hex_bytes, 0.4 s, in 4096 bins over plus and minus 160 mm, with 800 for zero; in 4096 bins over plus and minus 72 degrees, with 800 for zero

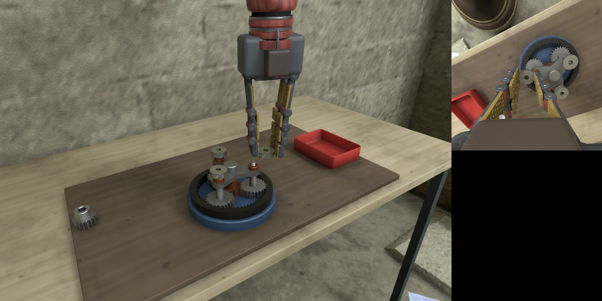R 63 229 463, 0 100 0, -99 0 -15, 27. Base. Camera 367, -2 46 89, 100 3 0

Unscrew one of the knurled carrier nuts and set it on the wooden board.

84263E8D77FD7FDD12D0E800800800
